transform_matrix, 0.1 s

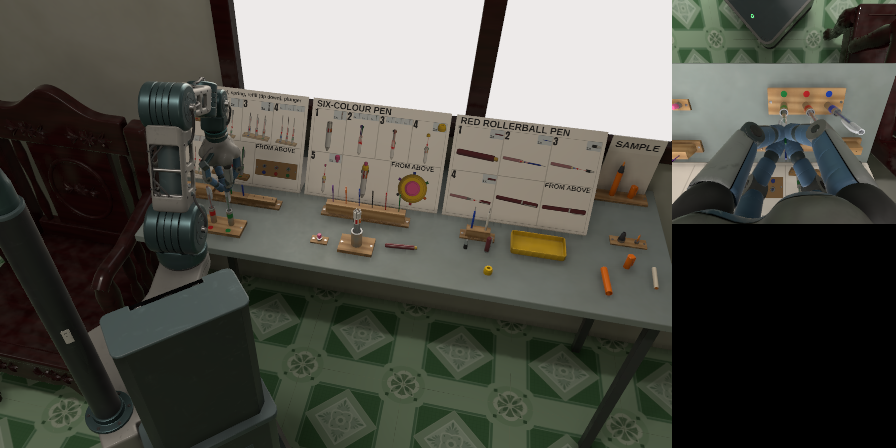R 483 -288 161, 0 0 -100, 100 4 0, 1, tips 0 -9 159, 11 0 158, 0 11 159, -9 0 158. Base. Camera -787 61 1181, 64 -36 -68, -49 -87 -1
matrix: -0.042 0.999 -0.003 0.483 0.999 0.042 0.002 -0.288 0.002 -0.003 -1.000 0.161; gripper: 0.001; thumb: 0.000 -0.009 0.159; index: 0.011 0.000 0.158; middle: 0.000 0.011 0.159; ring: -0.009 0.000 0.158
base: 0.000 0.000 0.000

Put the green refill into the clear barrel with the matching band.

matrix: -0.042 0.999 -0.002 0.484 0.999 0.042 0.002 -0.288 0.002 -0.002 -1.000 0.172; gripper: 0.015; thumb: 0.000 -0.020 0.158; index: 0.021 0.000 0.157; middle: 0.000 0.020 0.158; ring: -0.019 0.000 0.157
